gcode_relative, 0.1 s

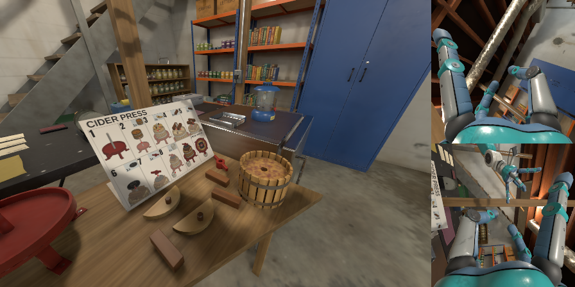R 451 27 1318, 14 98 15, 63 -21 75, 27, tips 0 -20 123, 92 0 112, 0 20 123, -92 0 112. L 470 252 1445, 38 -70 60, -53 -70 -48, 27, tips 0 21 123, 93 0 112, 0 -20 123, -93 0 112. Base. Head 16 28. Camera 164 25 1121, 85 24 -47, 28 -96 0

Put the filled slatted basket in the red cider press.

T1 G91 G1 X8.6 Y0.5 Z-4.4 A1.0 B3.0 C-1.4 S27.4
T2 G91 G1 X13.7 Y-7.3 Z-9.1 A-1.6 B3.7 C-0.3 S27.4
